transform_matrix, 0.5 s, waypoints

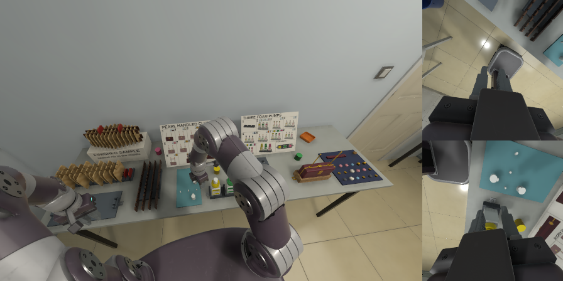R 420 -58 171, 0 0 -100, 95 31 0, 35. L 305 363 300, 0 0 -100, 31 -95 0, 22. Base. Camera 20 -18 915, 67 -17 -72, -24 -97 0
right matrix: -0.314 0.949 0.004 0.420 0.949 0.315 -0.001 -0.058 -0.002 0.003 -1.000 0.171; gripper: 0.035
left matrix: 0.951 0.308 -0.002 0.305 0.308 -0.951 -0.004 0.363 -0.003 0.003 -1.000 0.300; gripper: 0.022
base: 0.000 0.000 0.000

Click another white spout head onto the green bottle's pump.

right matrix: -0.946 0.324 0.009 0.419 0.324 0.946 0.003 -0.019 -0.008 0.005 -1.000 0.116
left matrix: 0.951 0.308 0.000 0.305 0.308 -0.951 -0.002 0.363 -0.001 0.002 -1.000 0.300
